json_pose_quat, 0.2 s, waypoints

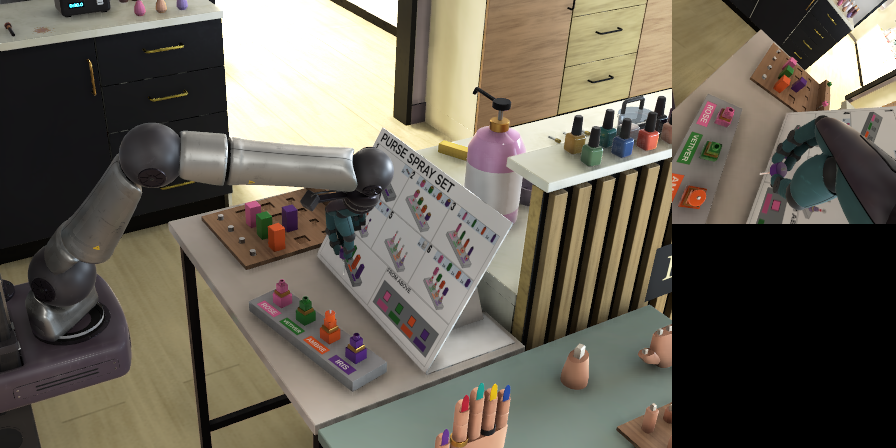R 545 -154 173, 7 -6 -100, 6 100 -6, 10, tips 15 34 124, 24 59 125, 6 60 124, -10 42 56, -22 41 51. Base. Camera -84 -1344 1033, 39 76 -51, 89 -45 1
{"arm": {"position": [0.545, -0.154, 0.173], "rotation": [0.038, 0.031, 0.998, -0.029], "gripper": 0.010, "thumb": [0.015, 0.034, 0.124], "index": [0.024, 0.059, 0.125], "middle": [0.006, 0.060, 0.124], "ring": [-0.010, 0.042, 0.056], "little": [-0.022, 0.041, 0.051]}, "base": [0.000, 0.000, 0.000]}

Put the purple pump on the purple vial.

{"arm": {"position": [0.524, -0.220, 0.168], "rotation": [0.041, 0.031, 0.998, -0.029], "gripper": 0.000, "thumb": [0.016, 0.050, 0.118], "index": [0.022, 0.050, 0.122], "middle": [0.005, 0.053, 0.121], "little": [-0.021, 0.040, 0.052]}}
